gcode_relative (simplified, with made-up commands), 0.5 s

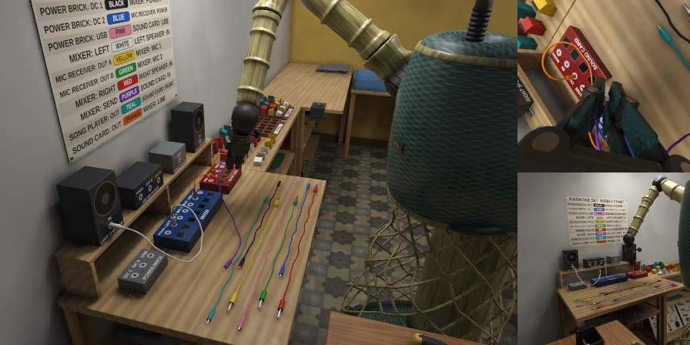R 630 -313 158, 12 -42 -90, -13 89 -44, 9. Base. Camera 741 909 762, -14 -87 -46, -99 15 2

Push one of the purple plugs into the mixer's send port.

G91 G1 X70.3 Y17.8 Z-5.7 A22.3 B-13.4 C-26.1 S4.7
